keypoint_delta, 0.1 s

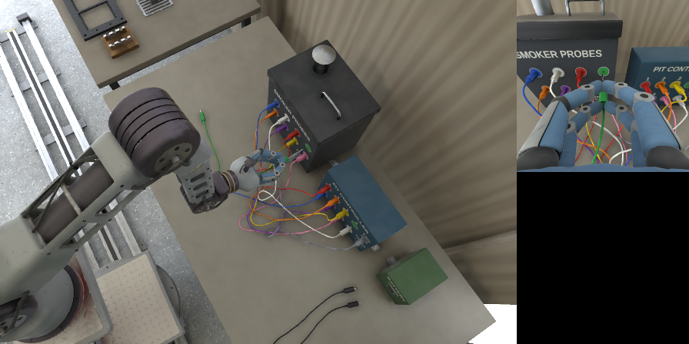R 55 985 369, 81 35 48, 51 -1 -86, 0, tips 19 -6 145, 18 6 145, -18 10 146, -18 -9 146. Base. Camera 1175, 0 95 32, 100 0 0

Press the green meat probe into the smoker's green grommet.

R503505500500500500500500500t500506497i500492496m500487495r500513495 B500500500
